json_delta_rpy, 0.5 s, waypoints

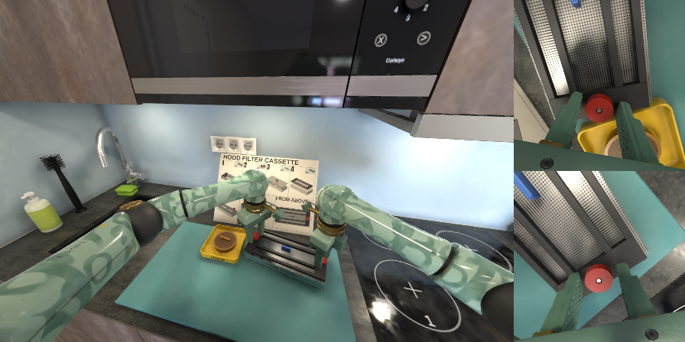R 519 -85 77, 1 -2 -100, 84 -54 2, 38. L 556 131 75, 0 -1 -100, -82 57 0, 38. Base. Camera 141 22 537, 87 22 -45, 24 -97 0

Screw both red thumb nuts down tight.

{"right": {"position": {"x": 0.3, "y": 0.7, "z": 0.0}, "rotation": {"roll": 0.0, "pitch": 0.1, "yaw": -0.9}, "grip": 0.13}, "left": {"position": {"x": 0.6, "y": -0.3, "z": 0.1}, "rotation": {"roll": 0.0, "pitch": 0.0, "yaw": -1.0}, "grip": 0.12}, "base": {"forward": 0.2, "left": -0.2, "turn_left": 0.0}}
